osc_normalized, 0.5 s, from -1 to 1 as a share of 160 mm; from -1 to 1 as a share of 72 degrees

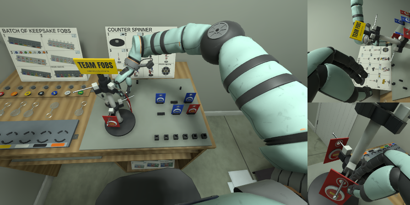R 463 40 164, -35 -1 -94, -28 95 10, 0, tips 13 33 104, 20 45 105, 5 46 105. L 332 365 311, 56 -20 -80, -30 85 -43, 14, tips 12 -26 105, 20 -53 106, 6 -53 105. Base. Head -10 48. Camera 110 -12 552, 60 -12 -79, -18 -98 2

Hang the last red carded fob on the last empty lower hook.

[0.000, 0.000, 0.000, 0.000, 0.000, 0.000, 0.68, -0.001, -0.041, 0.001, 0.000, 0.040, 0.000, 0.000, 0.035, 0.001, 0.000, 0.000, 0.000, 0.000, 0.000, 0.000, 0.64, 0.000, 0.000, 0.000, 0.000, 0.000, 0.000, 0.000, 0.000, 0.000, 0.000, 0.000, 0.000, 0.000, 0.000]
